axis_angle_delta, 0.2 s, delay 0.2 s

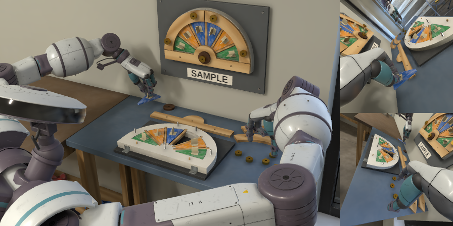R 845 -89 950, 0 1 -100, 5 100 1, 60, tips 21 3 154, 21 113 155, 9 54 93. L 802 504 939, 29 -4 -96, -40 90 -16, 0, tips 21 -51 152, 25 -67 155, 9 -54 81. Camera -110 -924 1755, 51 72 -48, 80 -60 -5

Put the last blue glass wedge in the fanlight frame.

right position: 0.1 0.0 0.0; thumb: 0.0 0.0 0.0; index: 0.0 0.0 0.0; middle: 0.0 0.0 0.0
left position: -1.4 -10.0 0.7; rotation: -0.06 0.23 -0.97 2.4; thumb: 0.1 -1.3 -0.5; index: 0.2 1.2 -0.5; middle: 0.0 -0.1 -0.1
